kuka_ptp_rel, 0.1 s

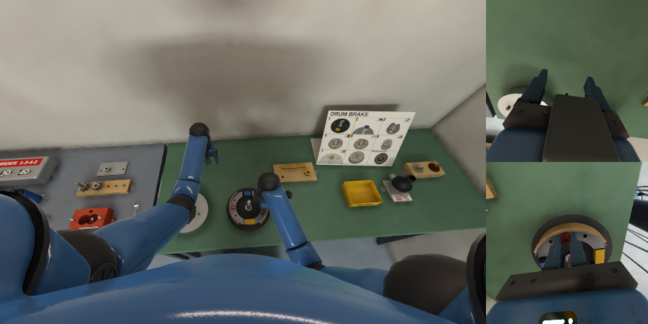R joints -26 -2 105 0 -102 -72, 386 -68 945, 0 0 -100, -99 -14 0, 17. L joints -1 24 74 0 -98 13, 580 209 967, 0 0 -100, 21 -98 0, 74. Torso joints 836. Base. Camera 99 4 1747, 53 3 -85, 6 -100 0

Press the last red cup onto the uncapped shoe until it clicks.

R: PTP_REL {A1 -0.01, A2 -0.04, A3 -0.76, A4 0.01, A5 0.80, A6 0.01}
R: GRIP(0.0)
